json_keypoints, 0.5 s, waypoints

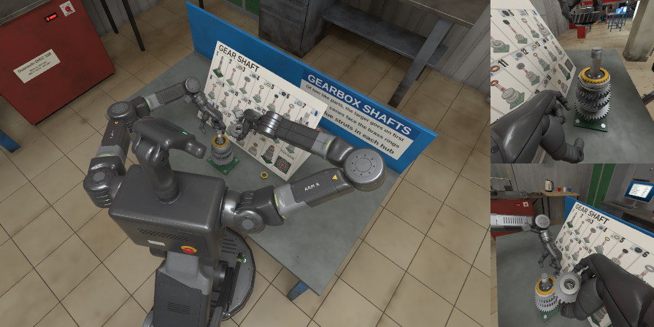R 376 -124 1051, -8 48 -87, 99 14 -1, 41, tips 15 9 125, 15 85 126, 7 45 63, -10 43 56, -22 41 51. L 463 21 876, -51 0 -86, 1 100 0, 39, tips 16 -10 115, 15 -84 116, 6 -44 74, -10 -40 66, -22 -39 60. Base. Camera -265 -270 1924, 50 10 -86, 18 -98 -1
{"right": {"points": [385.6, -181.5, 1155.5, 346.2, -128.2, 1050.9, 406.5, -119.7, 1050.2], "thumb": [15.0, 8.8, 124.5], "index": [15.4, 84.7, 125.6], "middle": [6.5, 44.6, 62.9], "ring": [-10.2, 42.7, 56.1], "little": [-22.0, 41.4, 50.7]}, "left": {"points": [524.2, 20.3, 979.4, 463.3, 50.2, 876.1, 462.6, -9.1, 876.3], "thumb": [15.5, -9.5, 115.3], "index": [15.2, -83.9, 115.9], "middle": [6.5, -43.6, 74.1], "ring": [-10.1, -40.2, 65.9], "little": [-21.6, -39.0, 59.8]}, "base": [0.0, 0.0, 0.000]}

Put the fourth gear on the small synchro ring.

{"right": {"points": [408.5, -97.9, 1139.3, 366.8, -49.0, 1035.4, 409.9, -34.1, 1035.1], "thumb": [17.8, 38.6, 119.6], "index": [18.0, 54.0, 120.5], "middle": [6.6, 44.7, 62.9], "ring": [-10.5, 42.2, 55.9], "little": [-21.6, 41.4, 50.6]}, "left": {"points": [523.9, 20.8, 979.2, 463.1, 50.7, 875.9, 462.4, -8.6, 876.1], "thumb": [15.5, -9.4, 115.3], "index": [15.2, -83.9, 115.8], "middle": [5.7, -43.1, 73.8], "ring": [-10.1, -40.2, 65.8], "little": [-21.4, -39.0, 59.8]}}
